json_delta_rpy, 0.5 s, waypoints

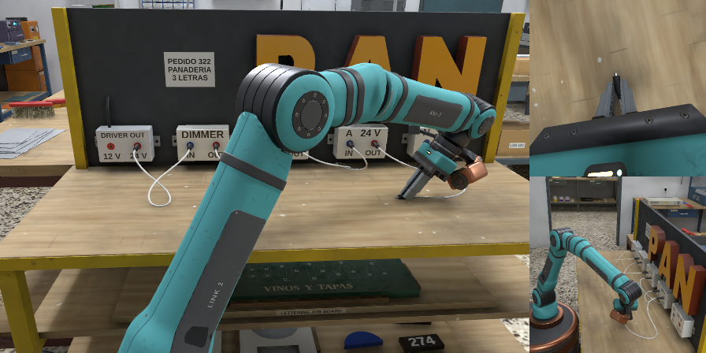R 306 -707 16, 17 50 -85, 94 -33 -1, 11. Camera -458 -14 440, 86 -36 -37, -38 -92 1

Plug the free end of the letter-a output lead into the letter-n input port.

{"arm": {"position": {"x": 10.5, "y": -22.1, "z": 64.6}, "rotation": {"roll": -0.1, "pitch": -0.4, "yaw": -16.1}, "grip": 0.00}}
